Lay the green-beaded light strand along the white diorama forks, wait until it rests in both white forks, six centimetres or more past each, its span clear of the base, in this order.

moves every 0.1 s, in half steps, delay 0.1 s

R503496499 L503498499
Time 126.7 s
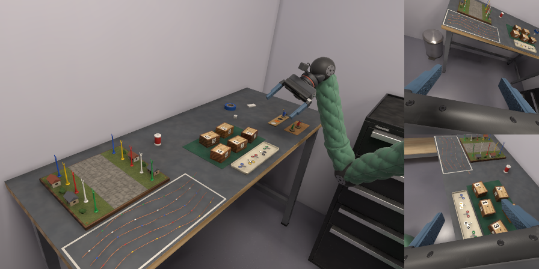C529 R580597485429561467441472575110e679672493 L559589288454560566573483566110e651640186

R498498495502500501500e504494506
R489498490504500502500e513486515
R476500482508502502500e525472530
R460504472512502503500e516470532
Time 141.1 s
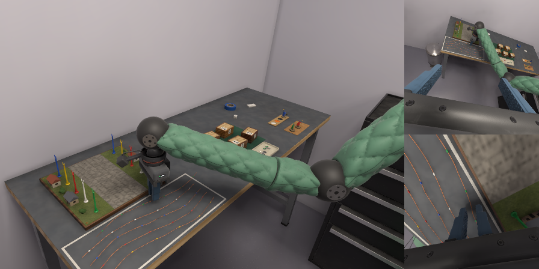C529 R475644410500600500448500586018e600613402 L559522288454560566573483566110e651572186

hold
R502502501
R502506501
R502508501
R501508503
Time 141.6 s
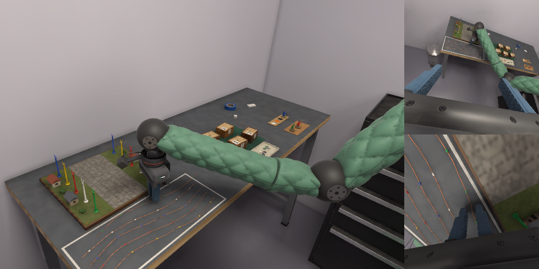C529 R475645410500600500448500586018e600613402 L559522288454560566573483566110e651573186

R502508501
R502508501
R502508501
R502508501
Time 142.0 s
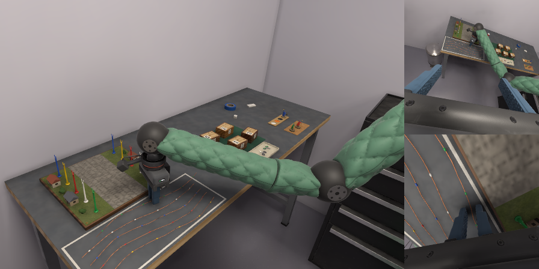C529 R475648410500600500448500586018e601613402 L559522288454560566573483566110e651573186

R502498501
hold
hold
hold
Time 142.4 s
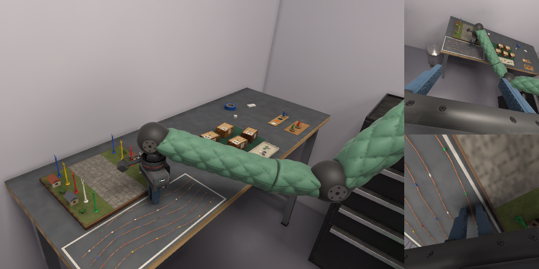C529 R475648410500600500448500586018e601613402 L559522288454560566573483566110e651573186

hold
hold
hold
R501500503500500500483
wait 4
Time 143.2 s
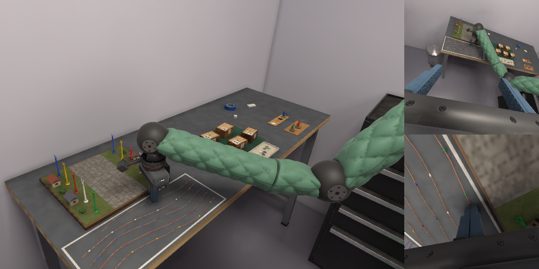C529 R475648410500600500448500586000e600613402 L559522288454560566573483566110e651573186

R504494502
R504488502
R502470501505500504500
R502452501512500508500
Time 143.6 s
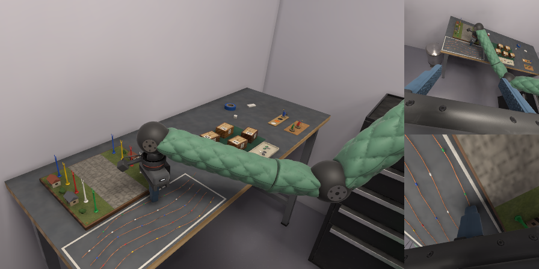C529 R475647410500600500448500586000e601613402 L559522288454560566573483566110e651573186

R502436501521500512500
R501426503530500517500
R502420501532500518500e501500512
R502422501531500519500e498500517
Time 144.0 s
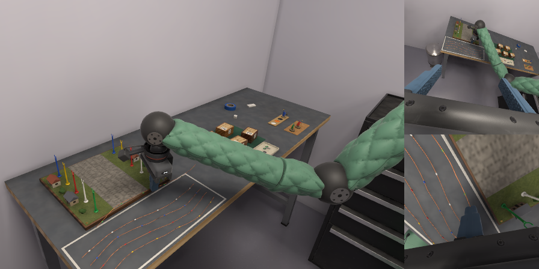C529 R475634410490598515449482584000e603615402 L559522288454560566573483566110e651572186

R501430503531500519500
R501440503531500519500e502500496
R501456503530500517500e506504474
R502470501528500516500e509506467
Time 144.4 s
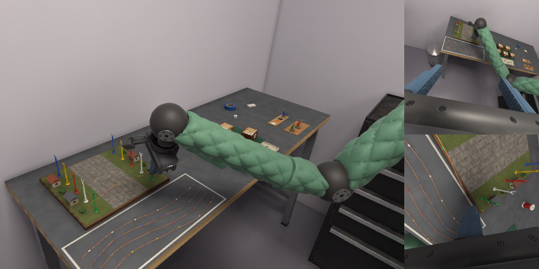C529 R475619410477590537454456577000e605616405 L559522288454560566573483566110e651572186

R502484501517500511500e503502479
hold
hold
hold
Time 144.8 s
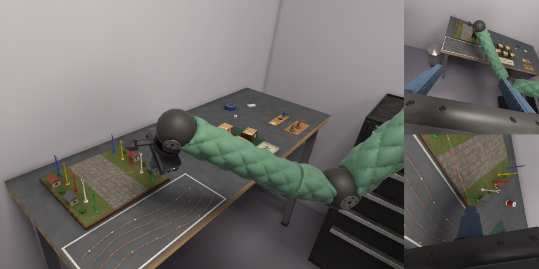C529 R475615410470582549458443570000e608618401 L559522288454560566573483566110e651572186

hold
hold
hold
hold
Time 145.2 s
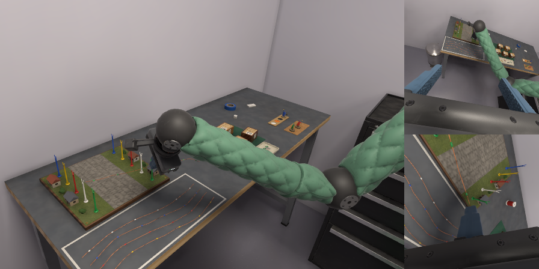C529 R475615410470582549457443570000e608618401 L559522288454560566573483566110e651572186

hold
hold
hold
hold
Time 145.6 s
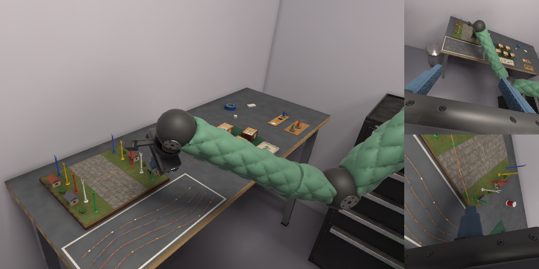C529 R475615410470582549457443570000e608618401 L559522288454560566573483566110e651572186

hold
hold
hold
hold
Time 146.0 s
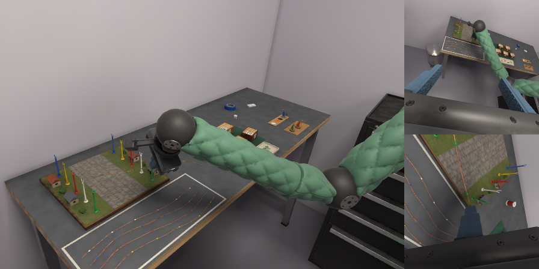C529 R475615410470582549457443570000e608618401 L559522288454560566573483566110e651572186

hold
hold
hold
hold
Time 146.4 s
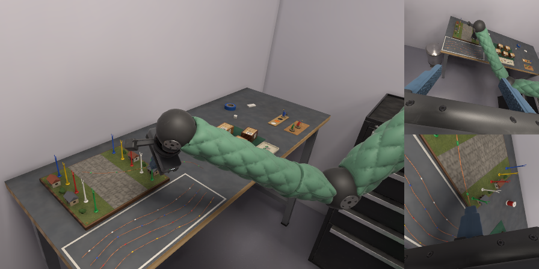C529 R475615410470582549457443570000e608618401 L559522288454560566573483566110e651572186

hold
hold
hold
hold
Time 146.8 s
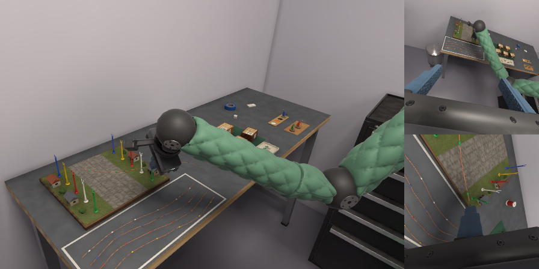C529 R475615410470582549457443570000e608618401 L559522288454560566573483566110e651572186

hold
hold
hold
hold
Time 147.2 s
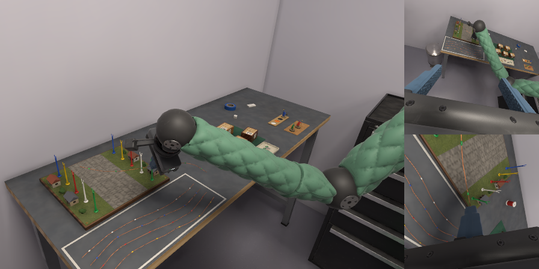C529 R475615410470582549457443570000e608618401 L559522288454560566573483566110e651572186

hold
hold
hold
hold
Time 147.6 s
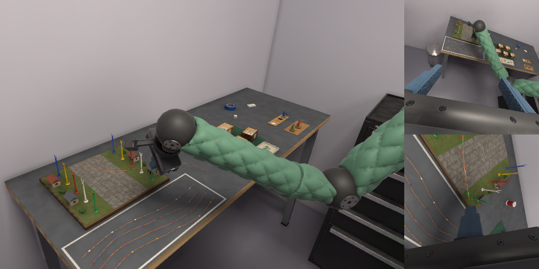C529 R475615410470582549457443570000e608618401 L559522288454560566573483566110e651572186

hold
hold
hold
hold
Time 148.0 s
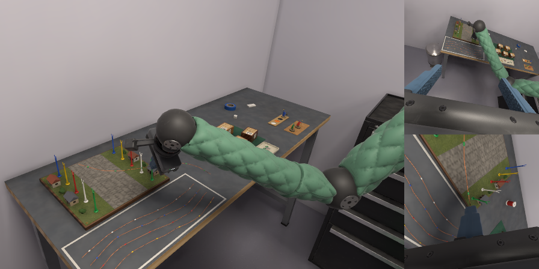C529 R475615410470582549457443570000e608618401 L559522288454560566573483566110e651572186

hold
hold
hold
hold
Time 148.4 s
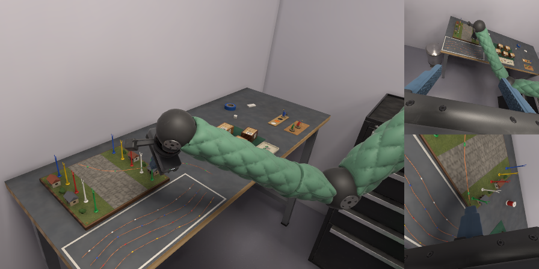C529 R475615410470582549457443570000e608618401 L559522288454560566573483566110e651572186

hold
hold
hold
hold
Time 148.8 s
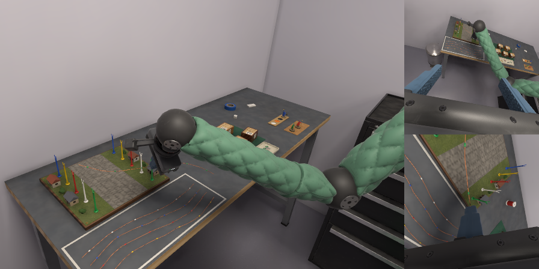C529 R475615410470582549457443570000e608618401 L559522288454560566573483566110e651572186

hold
hold
hold
hold
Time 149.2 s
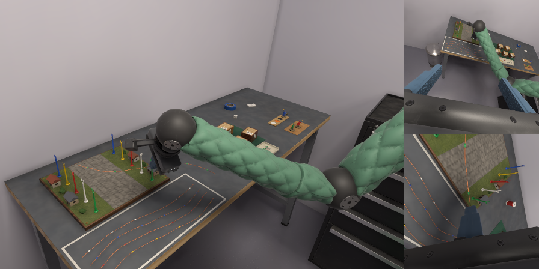C529 R475615410470582549457443570000e608618401 L559522288454560566573483566110e651572186

hold
hold
hold
hold
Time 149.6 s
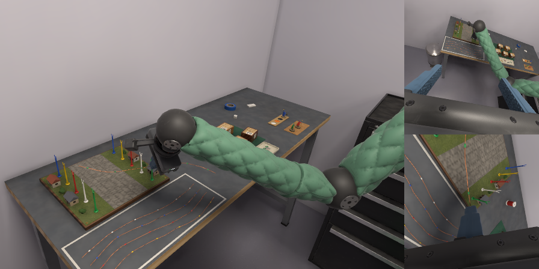C529 R475615410470582549457443570000e608618401 L559522288454560566573483566110e651572186

hold
hold
R498498504502500501500
R495498506502496501500
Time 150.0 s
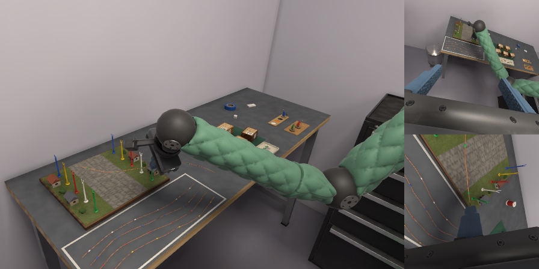C529 R475615410470582549457443570000e608618401 L559522288454560566573483566110e651572186

R488498507504492502500
R482496509505490503500
R474496512507486503500
R469496514507482503500
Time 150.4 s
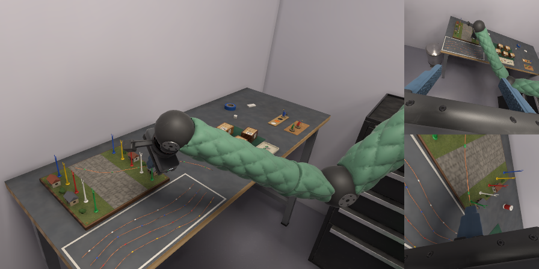C529 R472615411467580550455440566000e607617403 L559522288454560566573483566110e651572186

R468498516509482504500
R466498515509482504500
R464498514509480504500
R466496515509480504500
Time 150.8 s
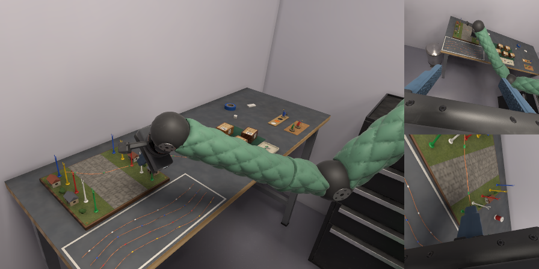C529 R465615414458576550448435555000e605616408 L559522288454560566573483566110e651572186

R466496515509480504500e483486530
R466496515509482504500e482486529
R465500517509482504500e480484524
R465504512506484505500e481484517
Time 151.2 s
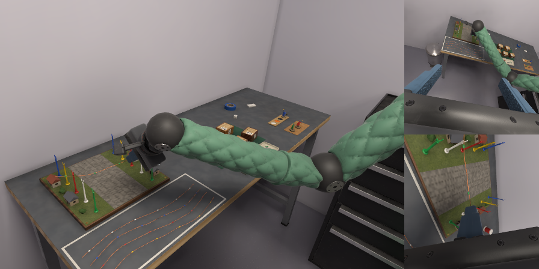C529 R457615417449571549443430542000e603614415 L559522288454560566573483566110e651573186

R465504512505488504500
R467508513504492502500
R472508513502494501500
R477510511
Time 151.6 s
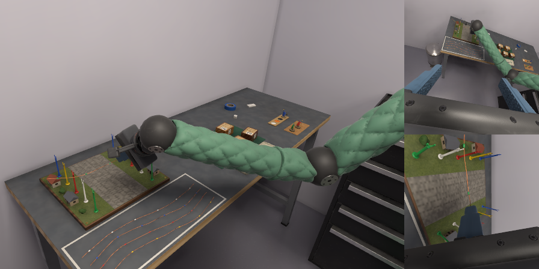C529 R449617419443568547441427534000e600612418 L559522288454560566573483566110e651573186

R485508508
R491502505
hold
hold
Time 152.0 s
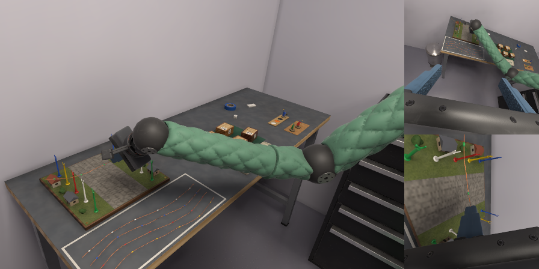C529 R444619421442567546440427533000e598610418 L559522288454560566573483566110e651573186

hold
hold
hold
hold
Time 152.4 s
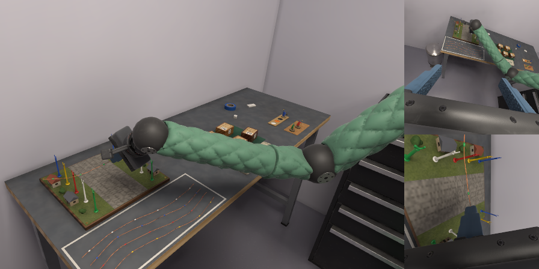C529 R444619421442567546441427533000e598610418 L559522288454560566573483566110e651572186

hold
hold
hold
hold
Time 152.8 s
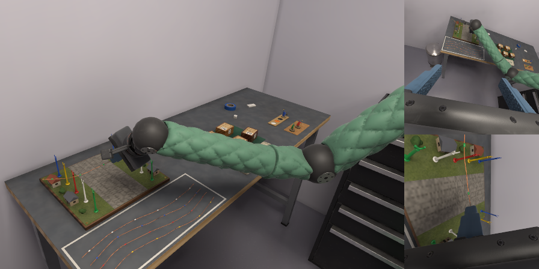C529 R444619421442567546441427533000e598610418 L559522288454560566573483566110e651573186

hold
hold
hold
hold
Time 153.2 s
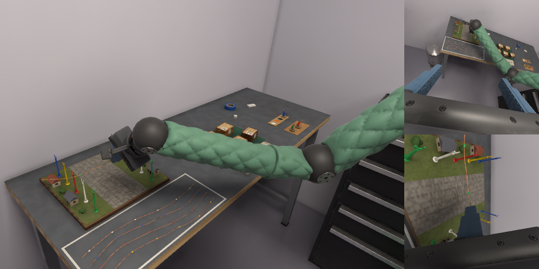C529 R444619421442567546441427533000e598610418 L559522288454560566573483566110e651573186

hold
hold
hold
hold
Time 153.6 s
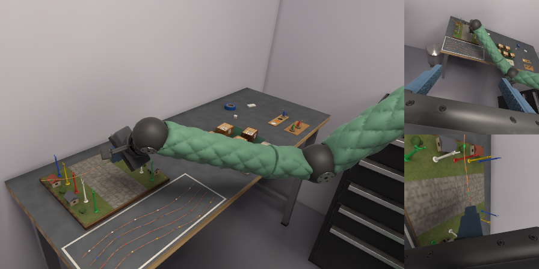C529 R444619421442567546441427533000e598610418 L559522288454560566573483566110e651573186

hold
hold
R502500501
R502504501500502500500
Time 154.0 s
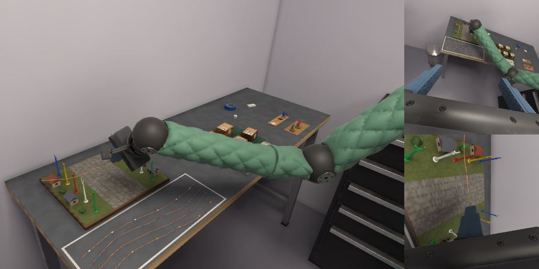C529 R444619421442567546441427533000e598610418 L559522288454560566573483566110e651573186

R502510501501502498500
R502514501503502499500
R502514501
R502514501
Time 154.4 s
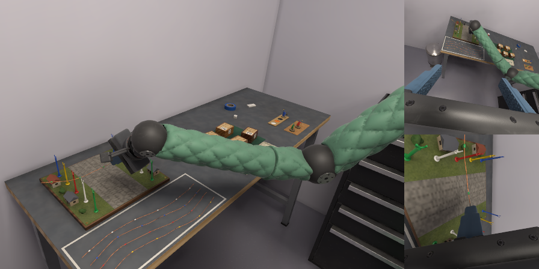C529 R444622421443567548441427533000e598610418 L559522288454560566573483566110e651572186

R502512501
R502512501
R502508501
R502506501
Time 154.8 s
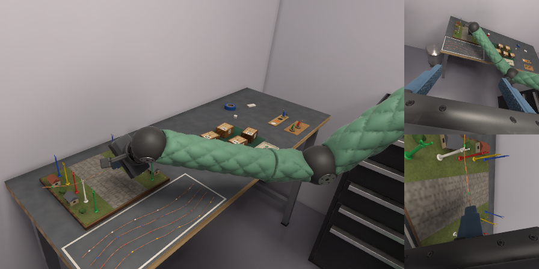C529 R444625421443567548441426533000e598611417 L559522288454560566573483566110e651572186

hold
hold
hold
hold
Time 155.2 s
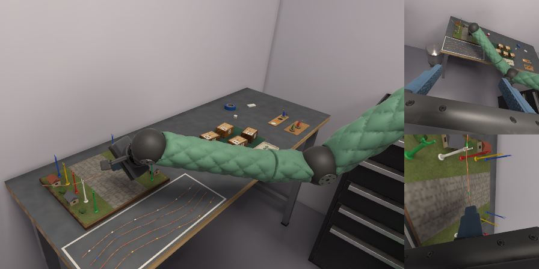C529 R444626421443567548441426533000e599611417 L559522288454560566573483566110e651572186

R504496502500500500522
hold
hold
hold
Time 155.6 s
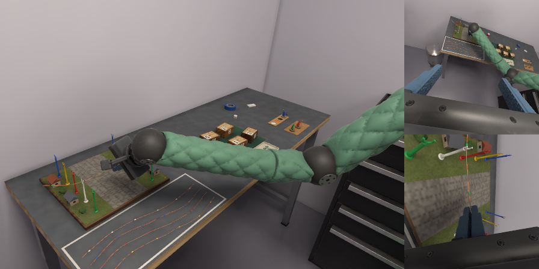C529 R444626421443567548441427533014e599611417 L559522288454560566573483566110e651572186

hold
hold
R504494497
R507490495
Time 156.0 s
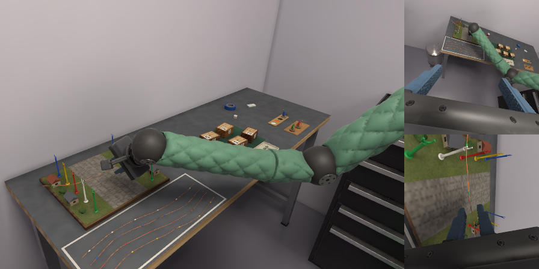C529 R444626421443567548441427533022e599611417 L559522288454560566573483566110e651573186

R516482490498498499503e494496499
R524472483
R534460476496496503514
R543448465493490505500
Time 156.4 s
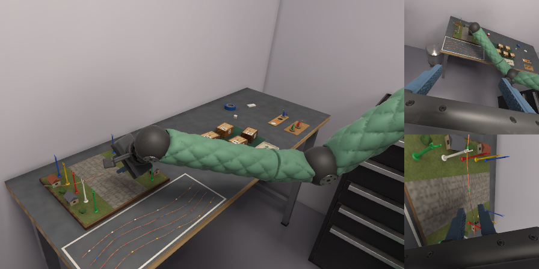C529 R447623418443568547440427533025e600612418 L559522288454560566573483566110e651573186

R549440459488486506517e525518499
R553434455486484506500e527518500
R552434456486484506513e523516498
R546444460488486507500e520512496
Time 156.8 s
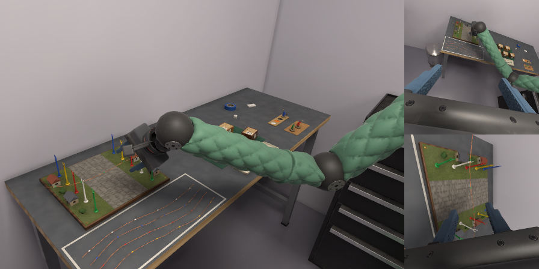C529 R457610409436568535440427533053e608617418 L559522288454560566573483566110e651573186

R537454469490488506504
R525468481494492504500
R513482491496496503500
R506492496497498501500
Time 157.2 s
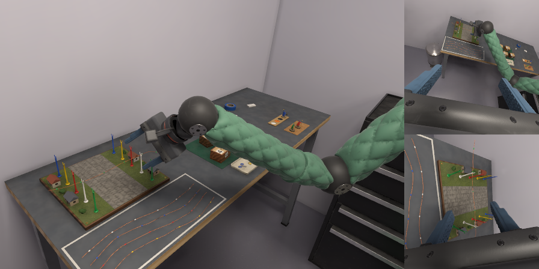C529 R465601402431568525440427533070e613620418 L559522288454560566573483566110e651573186

hold
hold
hold
hold
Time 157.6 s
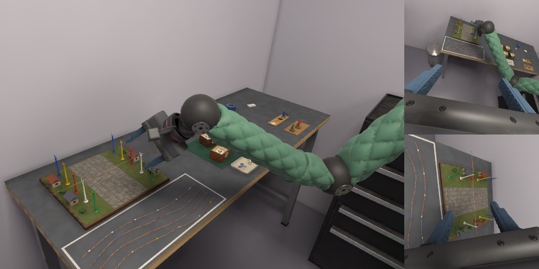C529 R466600401430568523440427533070e613620418 L559522288454560566573483566110e651573186

hold
hold
hold
hold
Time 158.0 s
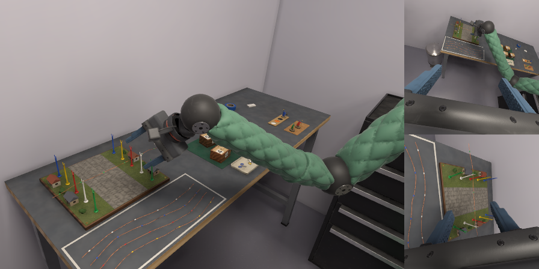C529 R466600401430568523440427533070e613620418 L559522288454560566573483566110e651572186

hold
hold
hold
hold
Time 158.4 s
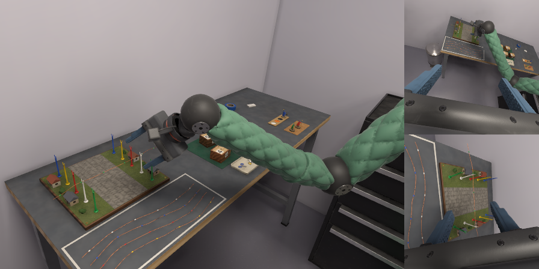C529 R466600401430568523440427533070e613620418 L559522288454560566573483566110e651572186

hold
hold
hold
hold
